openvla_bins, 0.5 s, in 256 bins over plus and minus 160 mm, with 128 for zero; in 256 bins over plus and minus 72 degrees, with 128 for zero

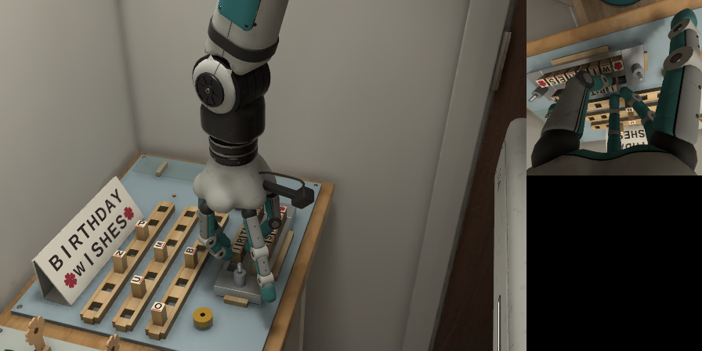R -37 96 827, 0 82 57, -99 6 -9, 20, tips 0 -19 147, 102 -33 138, 10 14 147, -11 15 147, -102 -33 137. Base. Camera 597, 0 -82 -57

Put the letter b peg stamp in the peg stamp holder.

104 108 113 128 127 128 34 128 128 128 136 125 122 129 129 128 128 128 128 119 125 121 128 128 128
